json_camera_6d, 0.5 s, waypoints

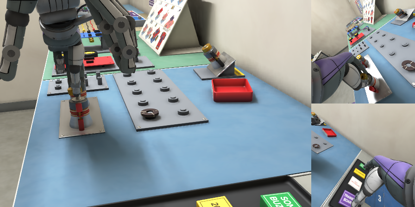R -91 -41 391, 4 94 34, 97 -12 20, 96, tips 15 -12 123, 21 106 124, 4 106 125, -13 107 122. L -159 -33 759, 4 94 34, 21 32 -92, 17, tips 14 -30 124, 24 -60 124, 6 -65 124, -10 -43 56. Base. Camera 302, -4 -94 -34
{"right": {"position": [-0.091, -0.041, 0.391], "rotation": [-0.223, -0.328, 0.918, 0.974, -0.115, 0.196], "gripper": 0.096, "thumb": [0.015, -0.012, 0.123], "index": [0.021, 0.106, 0.124], "middle": [0.004, 0.106, 0.125], "ring": [-0.013, 0.107, 0.122]}, "left": {"position": [-0.159, -0.033, 0.759], "rotation": [0.976, -0.113, 0.185, 0.213, 0.324, -0.922], "gripper": 0.017, "thumb": [0.014, -0.030, 0.124], "index": [0.024, -0.060, 0.124], "middle": [0.006, -0.065, 0.124], "ring": [-0.010, -0.043, 0.056]}, "base": [0.000, 0.000, 0.000]}

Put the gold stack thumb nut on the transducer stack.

{"right": {"position": [-0.091, -0.041, 0.391], "rotation": [-0.223, -0.328, 0.918, 0.974, -0.115, 0.196], "gripper": 0.096, "thumb": [0.015, -0.012, 0.123], "index": [0.021, 0.106, 0.124], "middle": [0.004, 0.106, 0.125], "ring": [-0.013, 0.107, 0.122]}, "left": {"position": [-0.157, -0.039, 0.758], "rotation": [0.976, -0.110, 0.186, 0.212, 0.325, -0.922], "gripper": 0.003, "thumb": [0.016, -0.046, 0.119], "index": [0.023, -0.054, 0.123], "middle": [0.006, -0.056, 0.122], "ring": [-0.010, -0.043, 0.056]}, "base": [0.000, 0.000, 0.000]}
